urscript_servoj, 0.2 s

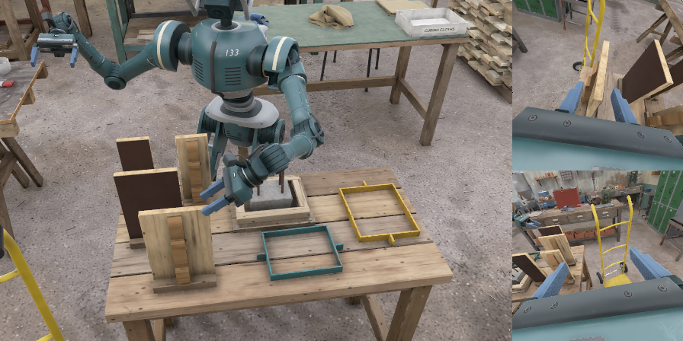R joints 1 54 61 111 -79 88 -27, 372 -470 429, 84 45 -28, 50 -86 10, 110. L joints 66 32 -28 58 -93 79 -50, 670 233 299, 42 -71 -57, -86 -51 -1, 50. Torso joints 381. Base. Camera 1391 666 1063, -72 -30 -62, -38 93 -1
servoj([0.0233, 0.9430, 1.0650, 1.9426, -1.3768, 1.5409, -0.4796]) # right
rq_move(0) # right
servoj([1.1591, 0.5558, -0.4942, 1.0051, -1.6240, 1.3813, -0.8792]) # left
rq_move(138) # left
set_torso([0.381])
set_base([0.000, 0.000, 0.0000])

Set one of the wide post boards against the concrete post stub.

servoj([0.0234, 0.9430, 1.0646, 1.9417, -1.3769, 1.5407, -0.4801]) # right
servoj([1.1563, 0.5428, -0.4957, 1.0006, -1.6260, 1.3671, -0.8795]) # left
